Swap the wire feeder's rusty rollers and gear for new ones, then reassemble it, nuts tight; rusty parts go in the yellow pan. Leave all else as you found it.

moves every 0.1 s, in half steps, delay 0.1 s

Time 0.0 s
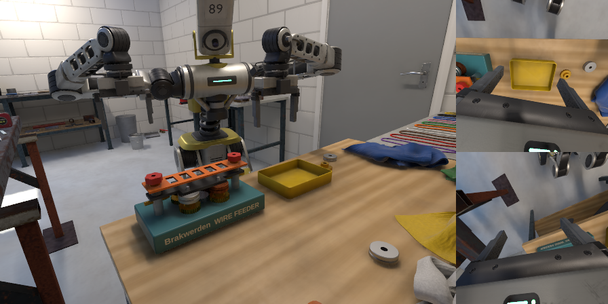C519 R428538423500600500592500540110e370510456 L532542429500600500592500540110e583502477

hold
R500494500 L500494500
R500482500e500482500 L500482500e500482500
R500466500e500466500 L500466500e500464500
R500454500e500456500 L500454500e500456500
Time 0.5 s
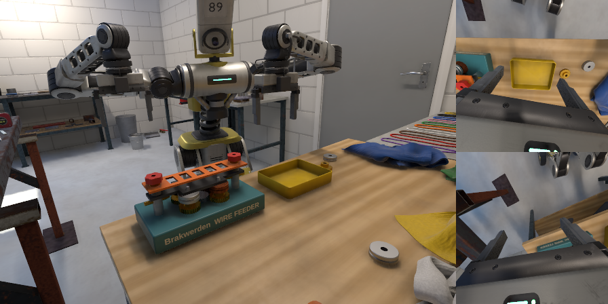C519 R428534423500600500592500540110e370508456 L532539429500600500592500540110e583500478

R500450500e502454499 L500450500e499456498
R500452500e500454500 L500452500e500454500
R500456500e500454500 L500456500e500454500
R500458500e500456500 L500458500e500456500
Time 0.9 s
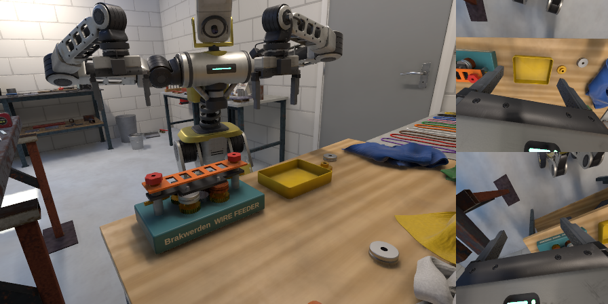C519 R428523423500600500592500540110e370496456 L532527429500600500592500540110e583488477

R500466500e499462503 L500466500e502462499
R500484500e499478503 L500484500e502478499
hold
R500500500
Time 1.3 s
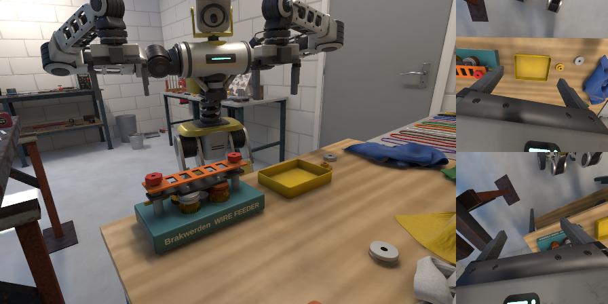C519 R428518423500600500592500540110e370491456 L532523429500600500592500540110e583482477

hold
hold
hold
B500500496
B500500488
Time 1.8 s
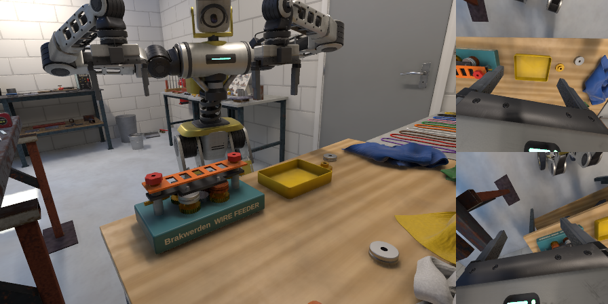C519 R428518423500600500592500540110e370491456 L532523429500600500592500540110e583482477

B500500476
R498500501 B500500465
L497498499 B500500455
R498500501 B500500446
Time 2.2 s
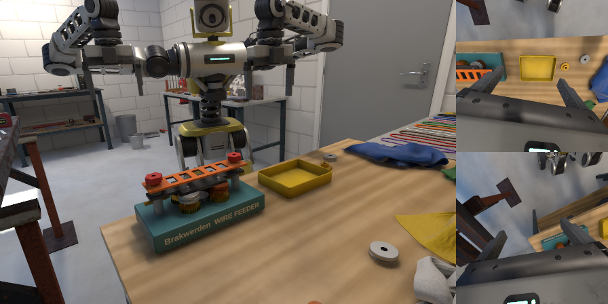C519 R420518428500600500595500533110e364491468 L524523425500600500595500532110e578482467

B500500438
L498500501 B500500432
B500500427
B500500424
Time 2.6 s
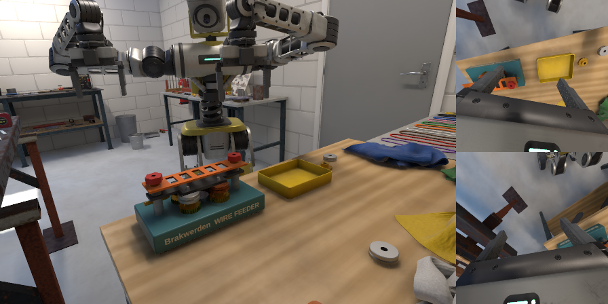C519 R405518440500600500599500516110e357491486 L506523420500600500599500516110e568482454

R498500501 B500500422
L500500500 B500500422
B500500425
B500500429
